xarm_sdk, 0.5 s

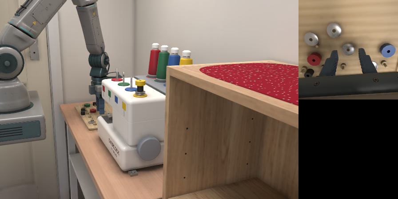R 421 151 743, 0 0 -100, 1 -100 0, 41. Camera 114 -1116 1160, 38 88 -27, 92 -39 2
arm.set_servo_cartesian([420.7, 150.5, 743.2, 179.9, -0.1, 0.4])
arm.set_gripper_position(316)

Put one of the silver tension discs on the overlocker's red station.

arm.set_servo_cartesian([420.2, 150.7, 720.4, 179.9, -0.2, 0.4])
